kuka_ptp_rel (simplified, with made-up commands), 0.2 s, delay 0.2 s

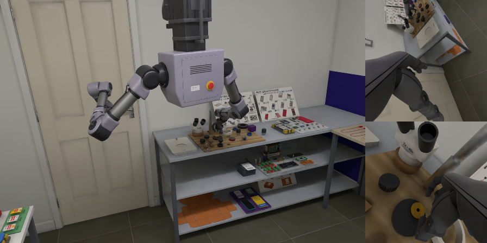R joints 2 31 72 38 -39 -11, 457 -512 829, 0 0 -100, 100 -4 0, 28, tips 16 17 108, 24 76 109, 5 43 74, -11 40 66, -27 38 60. L joints 10 45 126 66 -94 -60, 454 353 1135, 34 25 -90, -10 97 23, 96, tips 15 12 123, 26 -105 124, 5 -106 125, -16 -106 122, -40 -102 103. Torso joints 685. Base. Camera -1155 718 1639, 82 -46 -33, -51 -86 -5

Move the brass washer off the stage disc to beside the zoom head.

R: PTP_REL {A1 0.88, A2 -0.63, A3 -2.17, A4 0.57, A5 0.99, A6 -1.66}
R: GRIP(27.9)
